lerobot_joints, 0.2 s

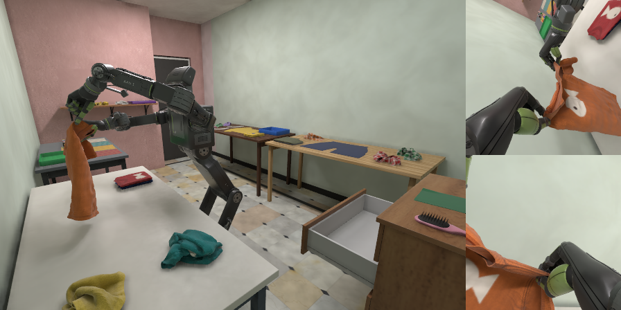R joints 82 26 -78 111 9 -85 102, 592 -20 1168, 66 27 -70, 75 -31 59, 0, tips 15 37 123, 21 48 125, 3 44 124, -13 47 122, -28 49 110. L joints 119 43 -93 80 110 -63 -48, 590 180 1270, 50 13 -86, -23 97 1, 0, tips 15 -41 125, 16 -56 127, 6 -45 63, -10 -43 56, -22 -42 51. Torso joints 463. Base. Camera 635 1254 1370, -57 -77 -27, -80 60 -2
{"right_j1.pos": 82.0, "right_j2.pos": 26.0, "right_j3.pos": -77.7, "right_j4.pos": 111.3, "right_j5.pos": 9.3, "right_j6.pos": -84.6, "right_j7.pos": 102.5, "right_grip.pos": 0, "right_thumb_x.pos": 15.0, "right_thumb_y.pos": 36.6, "right_thumb_z.pos": 122.9, "right_index_x.pos": 21.0, "right_index_y.pos": 47.9, "right_index_z.pos": 124.9, "right_middle_x.pos": 3.1, "right_middle_y.pos": 44.3, "right_middle_z.pos": 123.8, "right_ring_x.pos": -12.8, "right_ring_y.pos": 47.2, "right_ring_z.pos": 122.1, "right_little_x.pos": -27.9, "right_little_y.pos": 49.4, "right_little_z.pos": 109.6, "left_j1.pos": 119.2, "left_j2.pos": 42.9, "left_j3.pos": -92.9, "left_j4.pos": 80.1, "left_j5.pos": 110.3, "left_j6.pos": -63.5, "left_j7.pos": -47.7, "left_grip.pos": 0, "left_thumb_x.pos": 15.1, "left_thumb_y.pos": -41.4, "left_thumb_z.pos": 125.0, "left_index_x.pos": 16.0, "left_index_y.pos": -56.0, "left_index_z.pos": 126.6, "left_middle_x.pos": 6.5, "left_middle_y.pos": -45.0, "left_middle_z.pos": 62.5, "left_ring_x.pos": -10.0, "left_ring_y.pos": -42.8, "left_ring_z.pos": 55.9, "left_little_x.pos": -22.0, "left_little_y.pos": -42.1, "left_little_z.pos": 50.8, "t1.pos": 463.0, "forward.pos": 0.0, "left.pos": 0.0, "turn_left.pos": 0.0}

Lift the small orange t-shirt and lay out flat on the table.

{"right_j1.pos": 86.7, "right_j2.pos": 28.4, "right_j3.pos": -78.1, "right_j4.pos": 110.7, "right_j5.pos": 15.3, "right_j6.pos": -79.8, "right_j7.pos": 93.8, "right_grip.pos": 0, "right_thumb_x.pos": 19.6, "right_thumb_y.pos": 69.3, "right_thumb_z.pos": 105.9, "right_index_x.pos": 18.3, "right_index_y.pos": 26.1, "right_index_z.pos": 113.4, "right_middle_x.pos": 5.2, "right_middle_y.pos": 37.2, "right_middle_z.pos": 118.9, "right_ring_x.pos": -12.8, "right_ring_y.pos": 47.8, "right_ring_z.pos": 122.0, "right_little_x.pos": -27.8, "right_little_y.pos": 49.3, "right_little_z.pos": 109.6, "left_j1.pos": 117.2, "left_j2.pos": 43.8, "left_j3.pos": -91.3, "left_j4.pos": 79.3, "left_j5.pos": 112.6, "left_j6.pos": -64.1, "left_j7.pos": -53.7, "left_grip.pos": 0, "left_thumb_x.pos": 20.0, "left_thumb_y.pos": -81.4, "left_thumb_z.pos": 102.0, "left_index_x.pos": 25.6, "left_index_y.pos": -13.7, "left_index_z.pos": 101.1, "left_middle_x.pos": 6.5, "left_middle_y.pos": -44.9, "left_middle_z.pos": 62.4, "left_ring_x.pos": -10.1, "left_ring_y.pos": -43.1, "left_ring_z.pos": 55.8, "left_little_x.pos": -21.7, "left_little_y.pos": -42.1, "left_little_z.pos": 50.7, "t1.pos": 462.1, "forward.pos": 0.0, "left.pos": -0.1, "turn_left.pos": 0.0}
